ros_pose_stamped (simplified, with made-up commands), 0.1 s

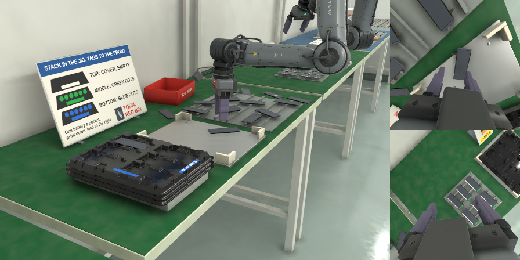R 427 -459 228, 41 -23 -88, -46 -89 2, 94. L 257 425 55, 0 0 -100, -73 68 0, 50. Base. Camera -451 1488 481, 57 -74 -36, -79 -61 1
right_pose: {position: {x: 0.4270, y: -0.4590, z: 0.2280}, orientation: {x: 0.942, y: -0.229, z: 0.235, w: 0.066}}
right_gripper: {position: 0.0940}
left_pose: {position: {x: 0.2569, y: 0.4246, z: 0.0549}, orientation: {x: -0.401, y: 0.916, z: 0.001, w: 0.003}}
left_gripper: {position: 0.0497}
base: {forward: 0.0000, left: 0.0000, turn_left: 0.000}

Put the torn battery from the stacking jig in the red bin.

right_pose: {position: {x: 0.4275, y: -0.4587, z: 0.2278}, orientation: {x: 0.942, y: -0.229, z: 0.235, w: 0.066}}
left_pose: {position: {x: 0.2440, y: 0.4315, z: 0.0550}, orientation: {x: -0.427, y: 0.904, z: 0.000, w: 0.002}}
base: {forward: 0.0002, left: 0.0002, turn_left: 0.000}
